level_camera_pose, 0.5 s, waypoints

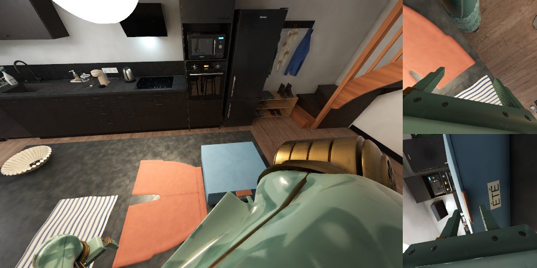R 249 742 287, -10 27 96, 4 96 -27, 45. L -379 678 53, 0 100 0, -71 0 -71, 110. Base. Head -45 42. Camera 903, 0 67 74, 100 0 0
R562686322490527596504596473045 L405670263500600500429500429110 B500500500 E500500

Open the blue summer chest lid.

R561682334490527596503596473045
